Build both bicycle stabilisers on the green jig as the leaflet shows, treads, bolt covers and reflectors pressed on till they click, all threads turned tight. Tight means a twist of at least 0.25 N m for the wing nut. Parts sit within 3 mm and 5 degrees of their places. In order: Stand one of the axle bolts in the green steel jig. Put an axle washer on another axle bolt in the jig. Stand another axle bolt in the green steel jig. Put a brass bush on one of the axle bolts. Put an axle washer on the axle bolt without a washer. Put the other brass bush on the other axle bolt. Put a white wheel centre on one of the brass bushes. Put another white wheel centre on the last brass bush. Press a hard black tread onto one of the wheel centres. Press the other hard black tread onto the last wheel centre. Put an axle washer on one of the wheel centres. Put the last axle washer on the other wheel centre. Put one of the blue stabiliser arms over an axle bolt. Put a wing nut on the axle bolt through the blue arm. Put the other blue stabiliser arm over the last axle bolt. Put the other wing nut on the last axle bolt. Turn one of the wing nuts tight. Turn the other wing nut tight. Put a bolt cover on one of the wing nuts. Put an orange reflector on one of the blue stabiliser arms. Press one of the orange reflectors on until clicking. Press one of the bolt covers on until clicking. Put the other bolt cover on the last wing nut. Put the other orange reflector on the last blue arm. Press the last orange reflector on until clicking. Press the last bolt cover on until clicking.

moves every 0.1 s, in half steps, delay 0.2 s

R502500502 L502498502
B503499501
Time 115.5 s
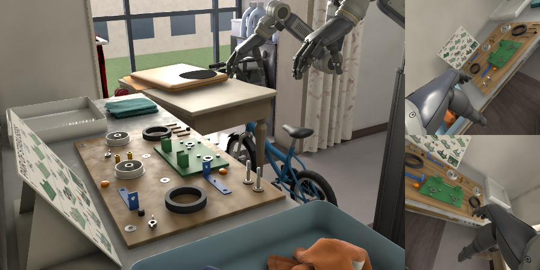C521 R535576592500600500401500484096t515488623i521606624m504606625r487607622l472604602e615573623 L571555499500600500599500516096t515512623i521394624m504394625r487393622l472396602e647549464

B509495505
L500500502 B518490511
B527486516
B536482520
B543478524
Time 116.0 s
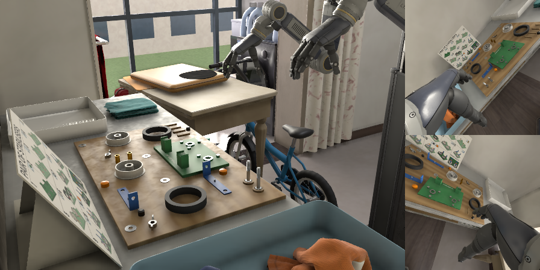C521 R530576590500600500402500482096t515488623i521606624m504606625r487607622l472604602e610573624 L568555499500600500598500518096t515512623i521394624m504394625r487393622l472396602e644549465

B548476528
B552474530
R502498500 B555473532
B556472532
B556473532
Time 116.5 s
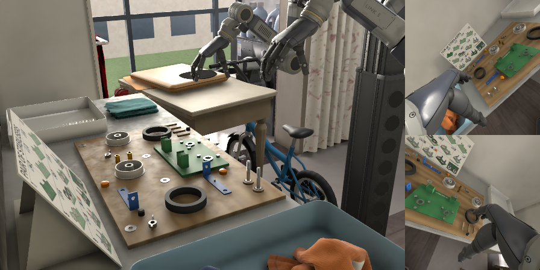C521 R501576586500600500404500472096t515488623i521606624m504606625r487607622l472604602e580573627 L548555499500600500596500528096t515512623i521394624m504394625r487393622l472396602e629549472

B555474531
B551475529
B546477527
B539480523
B532483519
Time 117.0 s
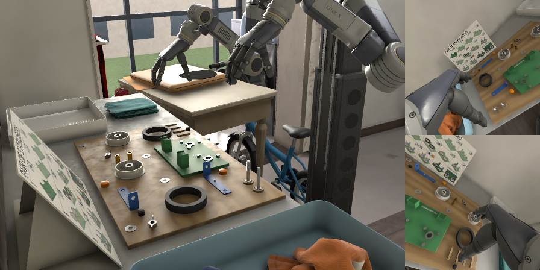C521 R465576575500600500408500460096t515488623i521606624m504606625r487607622l472604602e536573625 L523555494500600500592500540096t515512623i521394624m504394625r487393622l472396602e606549479

B524487514
B516492509
hold
hold
hold
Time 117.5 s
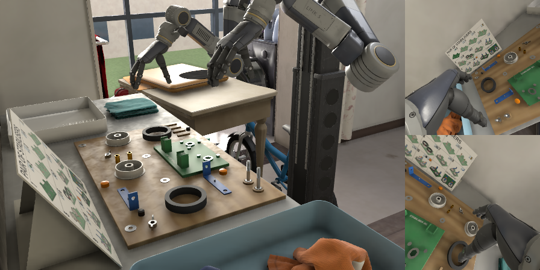C521 R453576570500600500410500456096t515488623i521606624m504606625r487607622l472604602e521573624 L515555492500600500590500544096t515512623i521394624m504394625r487393622l472396602e598549481

hold
hold
hold
hold
hold
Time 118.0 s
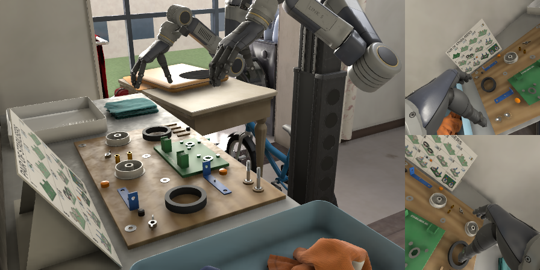C521 R454576570500600500410500456096t515488623i521606624m504606625r487607622l472604602e521573624 L516555492500600500590500544096t515512623i521394624m504394625r487393622l472396602e599549480

hold
hold
R502506502e498506500 L502506502e498506500
R500518502e498518500 L500518502e498518498
R500532502e498532498 L500532502e498532498
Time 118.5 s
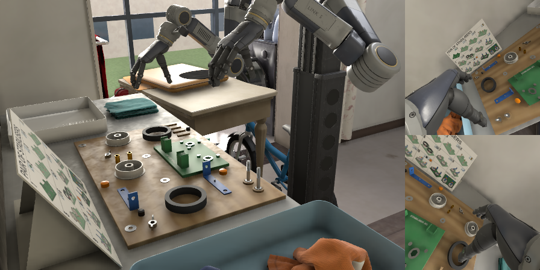C521 R454576570500600500410500456096t515488623i521606624m504606625r487607622l472604602e521573624 L516555492500600500590500544096t515512623i521394624m504394625r487393622l472396602e598549480

R500542502e500540500 L500542502e500542502
R500552502e506542502 L502552502e506550510
R502548502e504542502 L502546502e504546506
R502540502e500540500 L502538502e498540498
R500536502e498540498 L500536502e498538496
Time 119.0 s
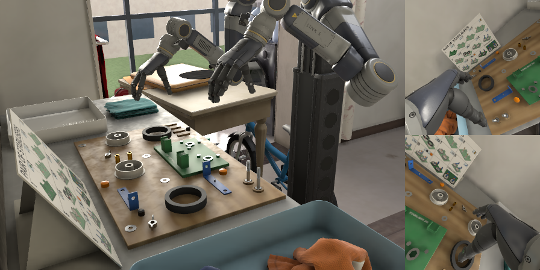C521 R454588570500600500410500456096t515488623i521606624m504606625r487607622l472604602e522581624 L515567492500600500590500544096t515512623i521394624m504394625r487393622l472396602e599559482

R500538502e498540498 L500538502e498540498
R502540502e500540500 L502542502e500542500
R502540502e500542500 L502542502e500542502
R502538502e498540500 L502538504e498540498
R502538502e498540500 L502536502e498538498
